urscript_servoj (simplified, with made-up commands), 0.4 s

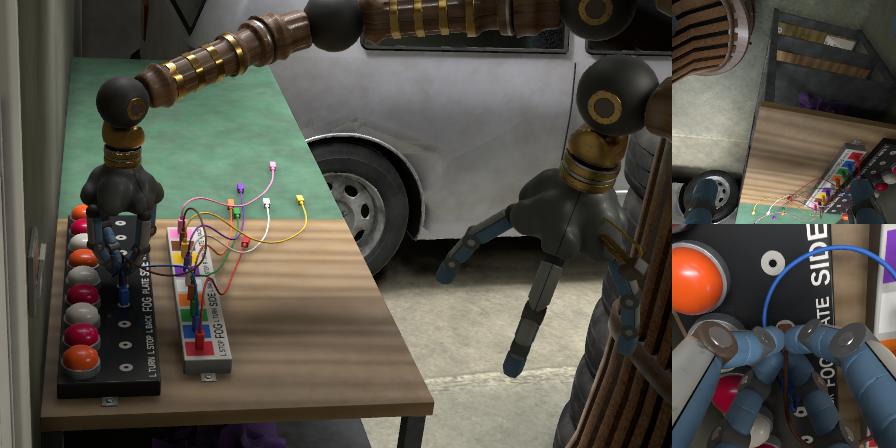R joints 28 79 -100 57 86 -76 -95, 849 -236 72, -1 1 -100, -58 82 1, 6, tips 0 -12 179, 12 0 178, -3 13 179, -13 0 179. L joints 98 97 -84 143 -75 77 102, 393 368 322, 5 -20 -98, 53 83 -15, 195, tips 0 110 179, 110 0 179, 0 -110 179, -110 0 179. Torso joints 452. Base. Camera 892 1336 885, -23 -88 -42, -97 21 10
right: servoj([0.4882, 1.3771, -1.7380, 1.0021, 1.5054, -1.3286, -1.6494])
right: rq_move(247)
right: set_thumb([0.000, -0.012, 0.179])
right: set_index([0.012, 0.000, 0.178])
right: set_middle([-0.003, 0.013, 0.179])
right: set_ring([-0.013, 0.000, 0.179])
left: servoj([1.7127, 1.6980, -1.4715, 2.4956, -1.3045, 1.3512, 1.7868])
left: rq_move(0)
left: set_thumb([0.000, 0.110, 0.179])
left: set_index([0.110, 0.000, 0.179])
left: set_middle([0.000, -0.110, 0.179])
left: set_ring([-0.110, 0.000, 0.179])
set_torso([0.452])
set_base([0.000, 0.000, 0.0000])

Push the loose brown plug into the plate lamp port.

right: servoj([0.4841, 1.3887, -1.7542, 0.9969, 1.5164, -1.3169, -1.6492])
right: rq_move(255)
right: set_thumb([0.000, -0.012, 0.178])
right: set_index([0.012, 0.000, 0.179])
right: set_middle([0.002, 0.010, 0.179])
right: set_ring([-0.011, 0.000, 0.179])
left: servoj([1.7162, 1.6992, -1.4670, 2.4976, -1.3006, 1.3520, 1.7857])
set_torso([0.451])
set_base([0.000, 0.000, 0.0001])
